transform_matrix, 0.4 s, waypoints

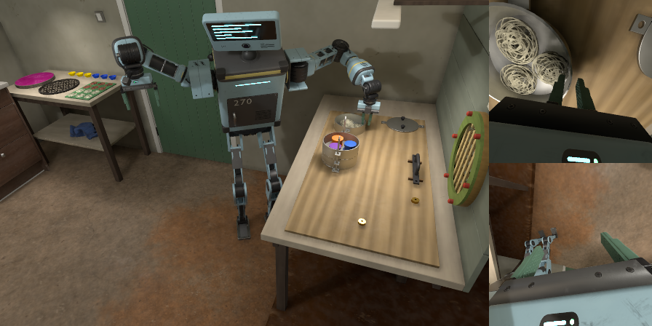R 379 -484 428, 0 0 -100, 0 -100 0, 110. L 147 623 63, 0 0 -100, 49 87 0, 22. Base. Camera 1635 -206 973, -81 7 -58, 14 99 -7
right matrix: 1.000 0.000 0.002 0.379 0.000 -1.000 0.000 -0.484 0.002 0.000 -1.000 0.428; gripper: 0.110
left matrix: -0.870 0.493 -0.003 0.147 0.493 0.870 0.001 0.623 0.003 -0.001 -1.000 0.063; gripper: 0.022
base: 0.000 0.000 0.000

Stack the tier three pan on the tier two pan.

right matrix: 1.000 0.000 0.001 0.379 0.000 -1.000 0.000 -0.485 0.001 0.000 -1.000 0.428
left matrix: -0.870 0.493 -0.003 0.147 0.493 0.870 0.002 0.622 0.004 0.000 -1.000 0.054
